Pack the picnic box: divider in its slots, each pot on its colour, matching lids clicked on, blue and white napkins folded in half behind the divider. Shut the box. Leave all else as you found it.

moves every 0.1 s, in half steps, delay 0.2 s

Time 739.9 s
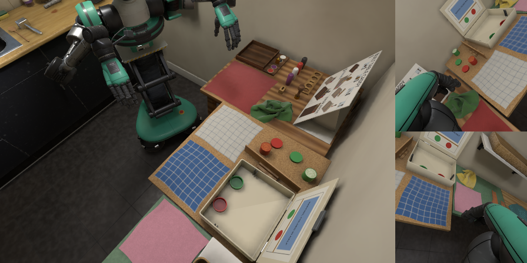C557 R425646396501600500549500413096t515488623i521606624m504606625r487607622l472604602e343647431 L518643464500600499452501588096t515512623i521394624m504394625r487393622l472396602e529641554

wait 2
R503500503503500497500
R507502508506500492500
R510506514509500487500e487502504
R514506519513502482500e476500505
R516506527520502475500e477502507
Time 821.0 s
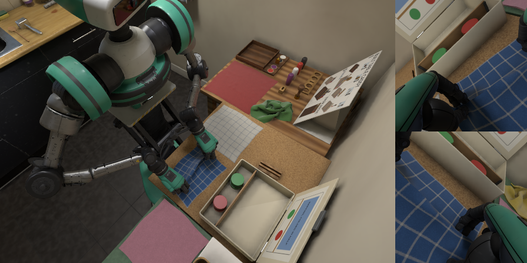C557 R465727330501600499580499440044t514514624i523576626m506571625r490540566l479539559e367656314 L495718362500600500432500573000t516452621i525442627m506440623r490457556l478459551e487684465

Rm500495500
Rt501502500m500499500
Rt502513498i500495499m500495498r500500499l500500499
Rt502525495i499490498m500490496r500500497l500500498
Rt503533492i499486498m500486495l500500497
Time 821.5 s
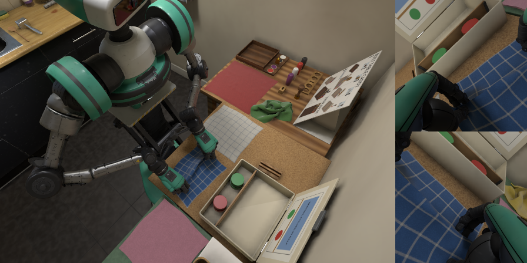C557 R465727330500600499580499440042t514514624i523575625m506568625r490540566l479539559e367656314 L495718362500600500432500573000t516452621i525442627m506440623r490457556l478459551e487684465

Rt504531492i499488498m500488496r500500497
Rt502518494i499489498m499490497r500500497l501501497
Rt501509498i499489498m499492499
Ri499490498m499492498r500500497l501501498
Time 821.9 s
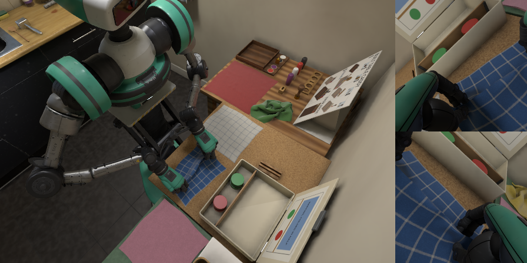C557 R465727330500600500580500440000t517544618i523564623m506555621r490540562l479539556e367657315 L495718362500600500432500573000t516452621i525442627m506440623r490457556l478459551e487684465

Rt501509497i499490497m500491497r500500497l500500498
Rt501511496i499489497m500489496l500500498
Rt501512495i499488497r500501497l500500498
Rm499489496l500501498
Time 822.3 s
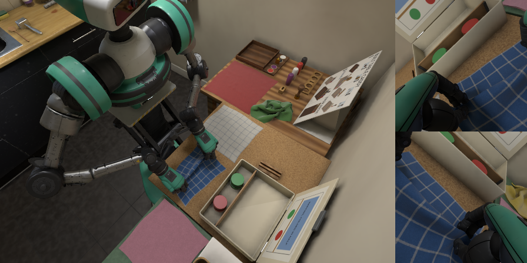C557 R465727330500600500580499440000t518544619i522560623m506553623r490540559l479540553e367656315 L495718362500600500432500573000t516452621i525442627m506440623r490457556l478459551e487684465

Rt500514494i499487496m499488495
Rt500515494m499488495r499501499
Rt501516493m501488494l500501499 L500498500
Ri498488496r499501499
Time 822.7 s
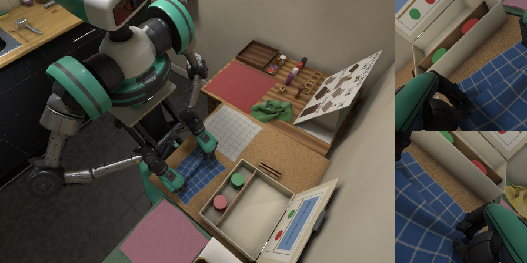C557 R465727330501600499580499440000t518544620i523558624m504550624r491541557l479541551e367656314 L495718362500600500432500573000t516452621i525442627m506440623r490457556l478459551e487684465

Rt500516493i498487496r500501499
hold
Rr500501500
Rt500517492i497486495m502490495
R497504505t500516493i497487495m503491495
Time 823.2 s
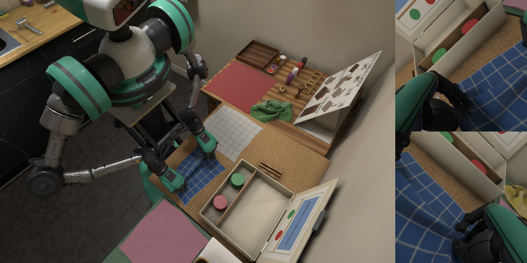C557 R465727330501600499580499440000t519544621i524558625m502548623r490543556l478542550e367656314 L495718362500600500432500573000t516452621i525442627m506440623r490457556l478459551e487684465

R499488504t499514494m502491495e504492493
R502470501
R506456498t498513495i498488496m502493497
R504458499t498512495
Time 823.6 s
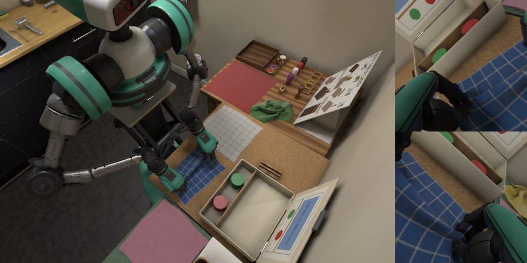C557 R465725331500600500580500440000t519544621i523558625m503546623r490543556l478542550e367655313 L495718362500600500432500573000t516452621i525442627m506440623r490457556l478459551e487684465

R502472499t498511496
R502488499
hold
hold
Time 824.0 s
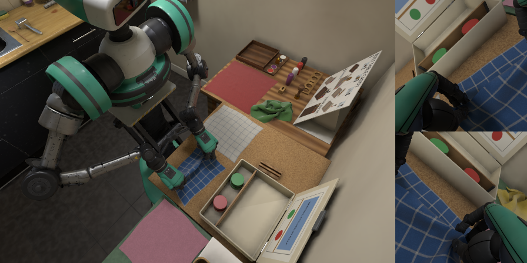C557 R465718330500600500580500440000t519544622i524557626m503546624r490543556l478542550e367653312 L495718362500600500432500573000t516452621i525442627m506440623r490457556l478459551e487684465

hold
R508464491500498500500 L508464493499502498500
R518426484498496499500 L518428484
R530408475497494497500 L530408475497504497500
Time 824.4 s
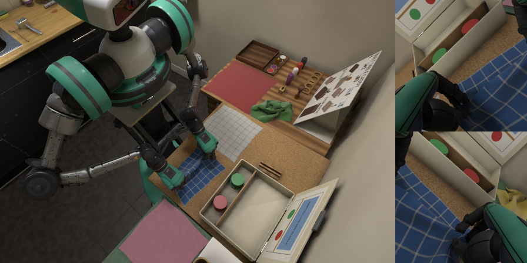C557 R466716330500600500580500441000t519544622i524557626m503546624r490543556l478542550e368653311 L495716362500600500432500573000t516452621i525442627m506440623r490457556l478459551e488684464

R539412470496492495500 L539410470496506495500
R553416462494492493500i498489496 L550414463494506493500
R564422456492490494500 L561422457494506493500e542488444
R573430452494490493500e550500479 L572430454494506493500e547482445
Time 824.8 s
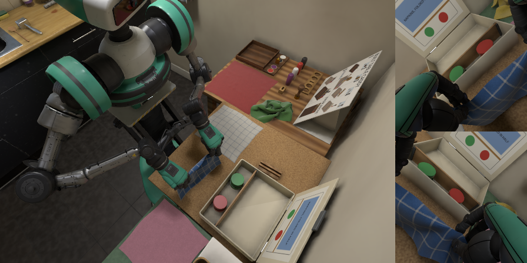C557 R474698324503600497583495445000t519544622i524557626m503546624r490543556l478542550e371649307 L503697356504600497435505576000t516452621i525442627m506440623r490457556l478459551e493684455

R578438446494490493500e555500482 L579438450493506492500e545478447
R584446444491490492500e559504487 L583446447493504492500e542476450
R585454442491492490500 L582454445493504490500
R586470438491494490500 L585468440491504490500
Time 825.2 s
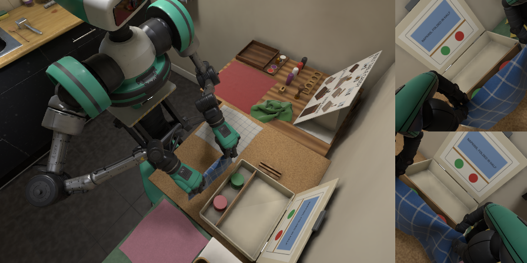C557 R490684313508599492587489452000t519544622i524558626m503546624r490543556l478542550e383649304 L519684346509599493438511578000t516452621i525442627m506440623r490457556l478459551e502680444

R587484433490496488500 L585484436490502488500
R586498431488498487500 L586498431490502486500
R586506429488498487500 L588506431488502487500
R584518430487498485500 L586518431488502487500
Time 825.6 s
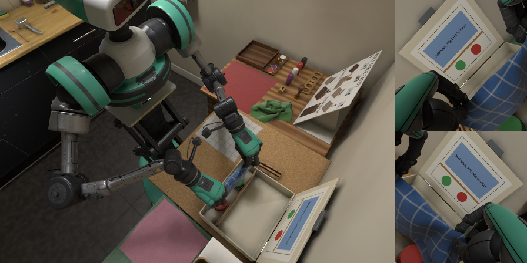C557 R508680299515598486587480456000t519544622i524558626m503546624r490543556l478542550e396652303 L537680332516598487441520578000t516453621i525442627m506440623r490457556l478459551e508674435

R582530430487500485500e553512512 L582530432487500485500e523472472
R579542434487500485500e554512515 L579540434487500485500e526468476
R575546437487500485500e556514519 L576546438487500485500e526466474
R565554446490500488500 L566552448488500489500e518468470
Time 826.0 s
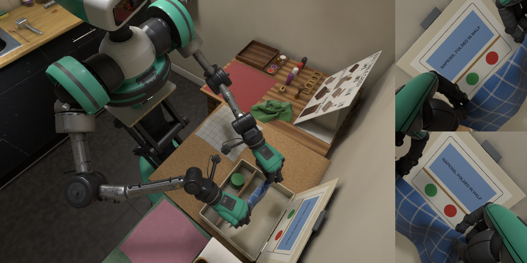C557 R526685285524595479585469458000t519544622i524558626m503546624r490543556l478542550e408654306 L554684318525595480444531577000t516453621i525442627m506440623r490457556l478459551e513668428

R553556453493500492500 L558556456491500492500e507476467
R537558469496500493500 L541558467494500495500e495486468
R522560481 L522560481497500497500
R505556494498500499500 L505556494
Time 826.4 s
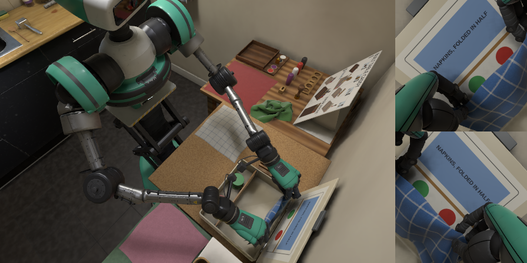C557 R538696275530592475584462460000t519544622i524558626m503546624r490543556l478542550e419656310 L567695308530592475446538575000t516453621i525442627m506440623r490457556l478459551e515662420

R493554504499498502500 L492554507501502502500
R482552516504494507500 L482552516506506505500
R475548520506492513500 L477548521510510507500t501491496i497513495m500503499
R467544524509488516500 L470544525515512510500
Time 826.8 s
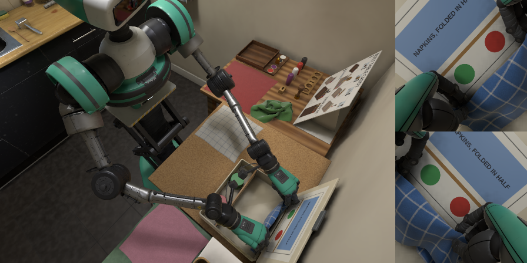C557 R538707275529593476585464462000t519544622i524558626m503546624r490543556l478542550e420659313 L566706308528593476447536577000t516453621i525443627m506441623r490457556l478459551e513664419

R465542529509486518500 L465540529517514514500t501490496i497514495
R465538529511490518500 L463540531517512516500
R467536530513494517500 L467538530515506516500t501488495m499505498
R469536528513498517500 L469536528515502515500
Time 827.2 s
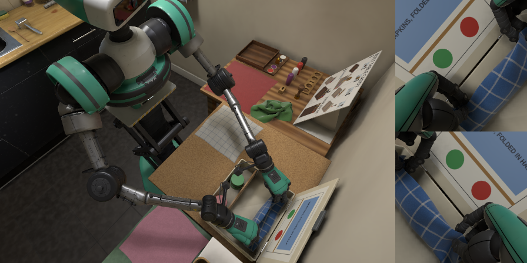C557 R531716281519597484591477467000t519544622i524557626m503546624r490543556l478542550e417658311 L559715314519597484452523584000t516453622i525444627m506440624r490457556l478459551e514665423

R469534523511498516500 L471534523512500513500i496514495
R482522516507500510500 L482522516507500508500
hold
R501500502
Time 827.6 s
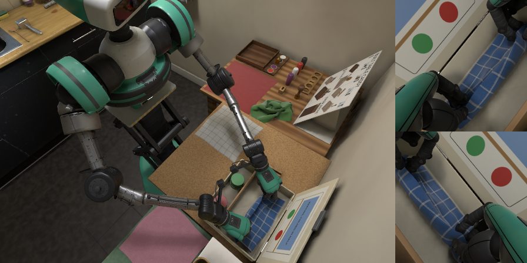C557 R525722286509599491594488467000t519544622i524557626m503546624r490543556l478542550e415659310 L553722319510599492451512586000t516453622i525444627m505441623r490457556l478459551e513667425

hold
L500500500502500501500
hold
R495500504499502498500 L497500503498498499500
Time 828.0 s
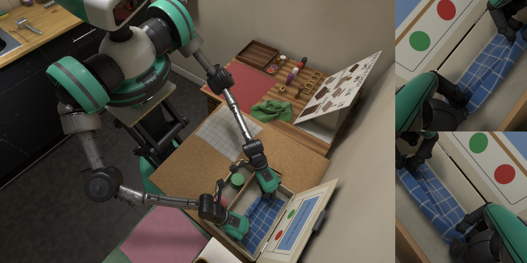C557 R525722286509599492593489466000t519544622i524557626m503546624r490543556l478542550e415659311 L553722319509599492451511586000t516453622i525445627m505441623r490457556l478459551e513667425

R490500507496504493500 L490500509494494493500
R485500513493508490500e468512503 L485500513491492490500
R484498515492510488500e466516506 L481500514488492489500
R487498512493508490500e473514506 L484498511491492492500
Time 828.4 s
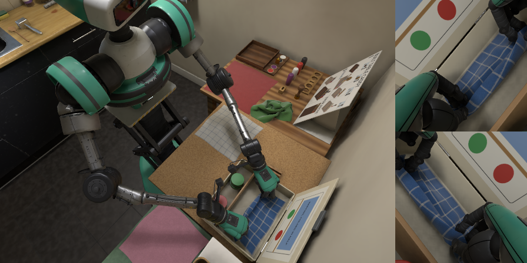C557 R523723287512599489592484464000t519544622i524557626m503546624r490543556l478542550e412660311 L552722320513599489448516584000t516453622i525445627m505441623r490457556l478459551e512670428

L493500506
R498500501
L502502499500500500500
L500500500
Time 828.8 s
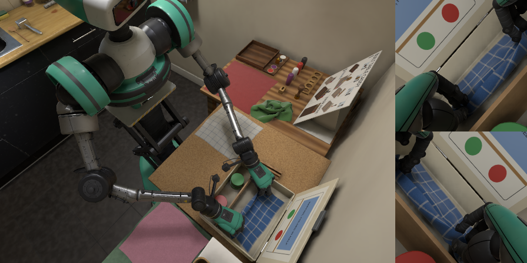C557 R521722289517598485590479461000t519544622i524557626m503546624r490543556l478542550e408662312 L550722322517598486446521581000t515453622i525445627m505441623r490457556l478459551e510672431

R500498500
hold
hold
R500498500
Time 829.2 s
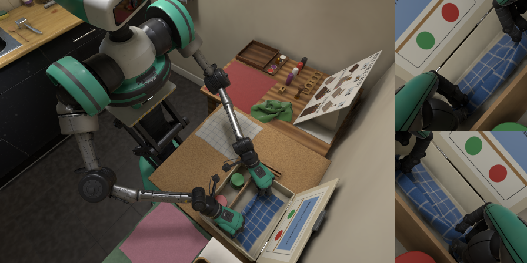C557 R521723289516598485590479461000t519544622i524557626m503546624r490543556l478542550e408662312 L550722322517598486446521581000t515453622i525445627m505441623r490457556l478459551e510672431

hold
R500498500
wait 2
R500498500t498508496i498491496m502496497l500500501 L500496500t501490496i497511496m500503499
R502496499t497497500i499500499m503506500r500498503 Lt500504500i499499499m501497500r500500503l500501501
R502494499502500501500t496483503i500510500m501519502r500499505l501498505 L502494499501500502500t500519502i499490499m501490501r500504506l501502505
R502490499t495479503i500513500m502524502r500498506l501497508 L502490499503500503500t500524502i500485499m501488501r500502505l501502508
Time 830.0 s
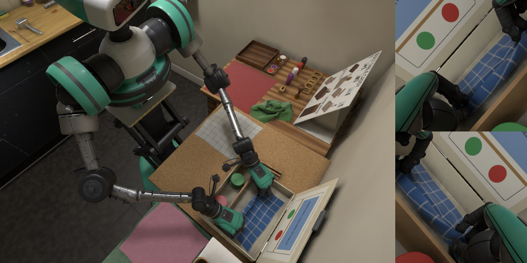C557 R522722289516598485590479461000t520543621i523558625m505547624r490543556l478542551e408662311 L550722322517598486446521581000t515454622i525444627m506440624r490457557l478459551e510672432

R501474498506504507500t497480502i501513500m501521501 L503474497504496507500t500522502i500484499r500501503e514484492
R503456497509508510500t499490501i500507500m501510500r500500502 L503454495507494510500t500511501i500491500m500496501r500500502
R502432499514512513500t500497500i500502500r500500502l500500502 L500432500511488516500t500503500i499497500r500500502l500500502
R495426504515516515500r500500502 L495426504511484518500r500500502
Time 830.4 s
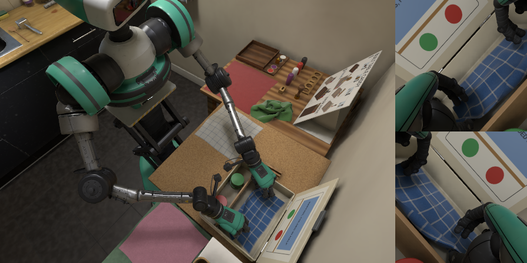C557 R522717288512599489589484458034t515522624i524571625m506571625r490541563l479539559e410659310 L550717321513599489443516581034t515478624i524429625m506429625r490459562l479461559e512669430

R495446504509512510500r500500502 L495446504507488510500r500500502
Rr500500502 Lr500500502
L500498500502500501500
R500498500r500499501
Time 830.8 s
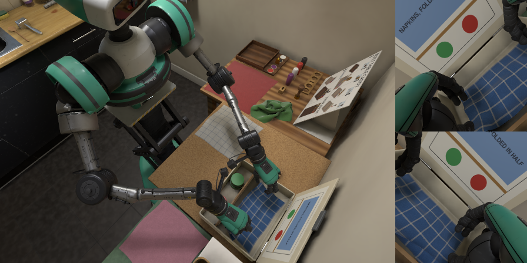C557 R521707289505600495587493450034t515522624i524571625m506572625r490541565l478539560e411656308 L549707322505600495436507577034t515478624i523429625m506429625r490459565l479461560e514667427

L500498500
R500502500502500501500t500503500i500497500m500497500 L500502500501500502500t500498500i500503500m500503500r500501501
R506524498510494512500t500505500i500495500m500495500 L502522491509504510500t500496500i500505500m500505500
R509546495516490520500t500505500i500495500m500495500 L505546482516510520500i500505500m500505500
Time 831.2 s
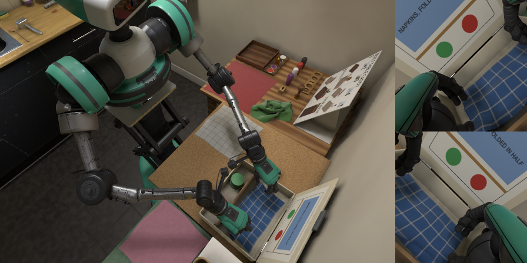C557 R521707289505600496587494450033t515522624i524571625m506571625r490540566l479539560e412656308 L549707322505600496436506577033t515477624i523429625m506429625r490459566l479461560e514667427

R513558494522488525500t500505500i500495500m500495500 L508558477520512525500t500497500i500505500m500505500
R511556495521488523500t500504500i500495500m500495500 L507556479519512524500t500497500i500505500m500505500
R508546498515492516500t500502500i500499500m500499500 L502546487514508519500t500497500
R504534499509496510500t500505499i500497499m500497499l500500499 L500536494509504510500t500497500
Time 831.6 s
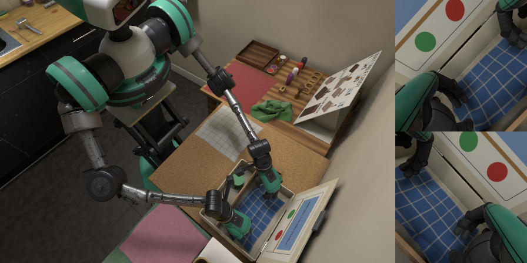C557 R523718289489599509590514458021t515529624i524564625m506565625r490540566l479539560e423655311 L550718318489599509443486581023t515473624i524435625m506436625r490460566l479461560e513660414

R501526502504498505500t500501500i500499500m500499500l501500500 L499526498504502505500t499497500
R501520502t500504499i500497499m500497499 L500520500t500498500i500502500m500502500
Rt500508498i499495499m500495499r500501498l500501498 Lt500494499i500505499m500505499r500499498l500500498
Rt499500500i500500501m500500501r500501500l500501500 Lt500501500i500501500m500501500r500499500l501500500
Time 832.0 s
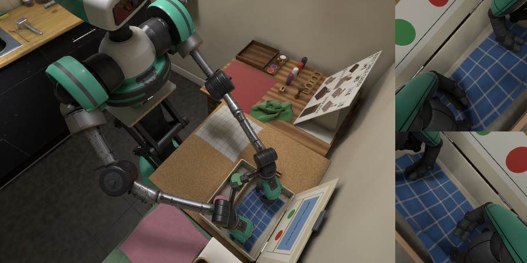C557 R523724289484598514590521461016t515531624i524562625m506562625r490540566l479539560e429655314 L550724318483598513446480582017t515470624i523438625m506438625r490460566l479461560e511655407

R499502498t500501500i500500501m500500501l500500499 L501504502t500500501i500498500m500497500l501500500
Rt500495501i501503501m500504501r500500501l500499501 Lt500501501i500496501m500495501r500500501l500500501
Rt500497501i501504501 Li500495501m500495501
Rm500504501 Li501496501
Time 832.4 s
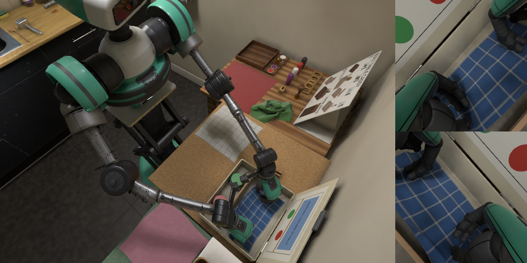C557 R523724289484598513590520461011t515534624i523559625m506560625r490541566l479539559e429655314 L550724318484598513446480582015t515469625i523440625m506440624r490459566l479461560e511655407

Ri501504500 Li501496501m500496502
Ri500505500m500503501 Li501496501
R498504501
R495502504i500503501 L495504504
R490502507m500503502 L490504509
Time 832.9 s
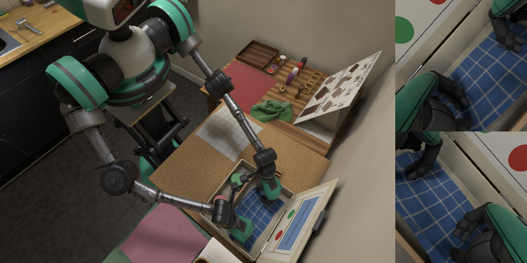C557 R523724289484598513590520461016t515531624i524562625m506562625r490541566l478539559e429655314 L550724318484598513446480582016t515469625i524438625m506438625r490459566l479461560e511655407

R488502510 L487506512
R487504512 L487506512
L490506509
R495504504i500499501 Li500499500
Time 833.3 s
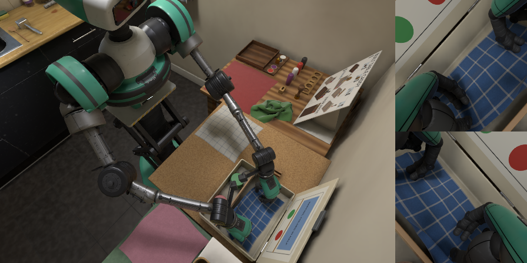C557 R521724290484598513590520461018t515531624i524565626m506564626r490541566l478539559e426656313 L548724319484598513446481582017t515469625i524436626m506437625r490459566l479461560e511659411

Rm501501501
Ri500499500 L499506502i501500500
Li500501500m500499501
Ri500499499m500501500
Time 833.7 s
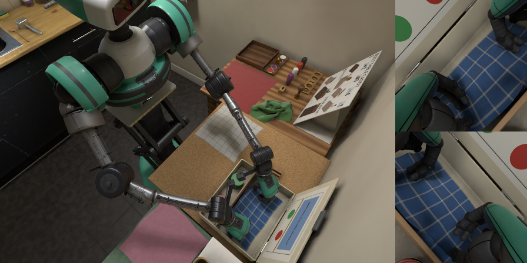C557 R521724291484598513590520461017t515531624i524563626m507563626r490541566l478539559e425656313 L547724319484598513446481582017t515469625i524436625m506437625r490459566l479461560e511659412

R500504500m500501500
R505504494 L504504499m501499501
R511502488m500501500 L507504496
R517502487 L509504495
R519502486 L510504493m500497501
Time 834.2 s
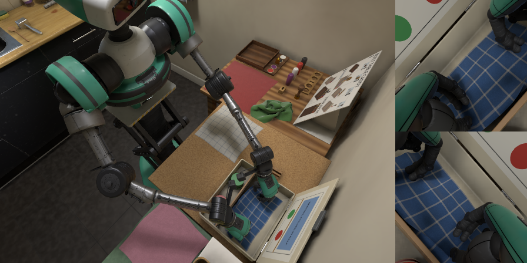C557 R521724290484598513590520461016t515531624i524562625m507562625r490541566l478539559e427656313 L548724319484598513446480582015t515469625i524438625m507439625r490459566l479461560e511658410

R517502487m499501501 L510504493
R516502485i500502501 L508504493
R516502485 L508504493m500496502
R516502485 L508504493
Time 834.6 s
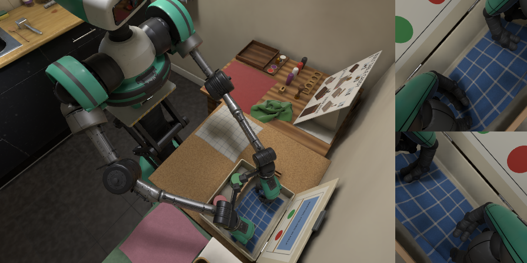C557 R525724287484598513590520461015t515531624i523561625m506561625r490541566l478539559e432654315 L549724318484598513446480582015t515469625i524439625m507439625r490459566l479461560e511656407

Rm500502502 L507504496i500498501
Ri501503500 Lm500496502
R499502498m501503501 Lm500495502
L501504502
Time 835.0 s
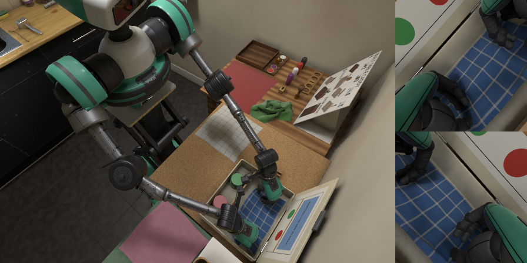C557 R527724286484598513590520461015t515531624i523562625m506561625r490541566l478539559e436652317 L551724317484598513446480582015t515469625i523438625m506439625r490459566l479461560e510653405

hold
Li501498500
R500500500t500497500i500504501m500506501 L501502502t500502500i501496500m500494501
R498486501t500492500i500511501m500513501 L501488502t500508500i501489500m500487501e512502511
R495472504t500489500i500515500m500518500 L499474502499498498500t500512499i500484499m500481500
R486468510494502495500i500510500m500511500 L495470510496496495500t500510500i499489500m500487500
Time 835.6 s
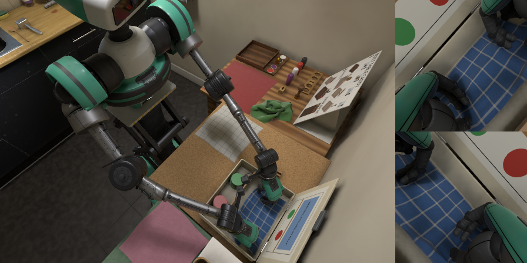C557 R527723286484598513590520461020t515530624i524565626m506564625r490541566l478539559e435652316 L550723317484598513446480582019t515469625i524436626m506436626r490459566l479461560e511654406

R476476519491506490500i500503499m500502499e433512469 L487478520493494490500i499497500m500498499
R468490526487508485500i500498500m500497500e421518471 L481488528489492484500m500504499
R466498526487508483500m500496500e425518480 L479498527487492483500
R476510519490506488500m500498500 L485512519490494488500
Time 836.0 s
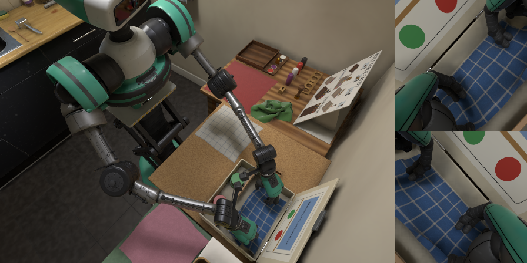C557 R524718288489599509589514457041t515520624i524576625m506577625r490541566l478539559e423655311 L549719319489599509443486581043t515480625i524424625m506422626r490459566l479461560e514661417

R490520509 L494522508m500501500
R499530502 L499528502
R500530500 L500528500
L501518502
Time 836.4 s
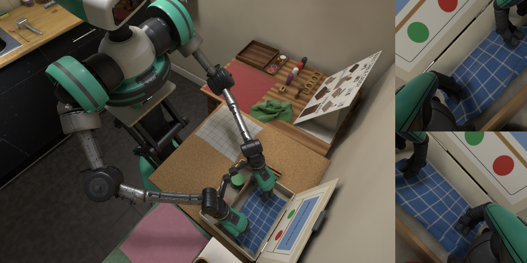C557 R520722291496600503588505454040t515520624i524575626m506574625r490541566l478539559e417657310 L547722322496600503439495579040t515481625i523425625m506425625r490459566l479461560e513666423

R498504501
Rt500499500
hold
Rt500502500i500496500m500497500 L500502500499500498500t500497500i500503500m500502500
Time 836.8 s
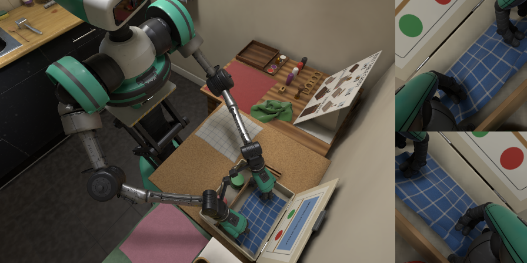C557 R520724291496600503588505454039t515520624i524575626m506574625r490541566l478539559e417658311 L547724322496600503439495579040t515481625i523426625m506426625r490459566l479461560e513666422

R500500500494500493500t500505500i500494500m500495500 L500502500496500493500t500494500i500505500m500504500
R502500499490500488500i500494500m500495500 L500502500491500490500m500504500
R500500500490500488500t500505500i500494500m500495500 L500502500491500490500t500495500i500505500m500504500
R500498500493500490500t500504500i500494500m500495500 L500502500493500492500t500495500i500505500m500504500
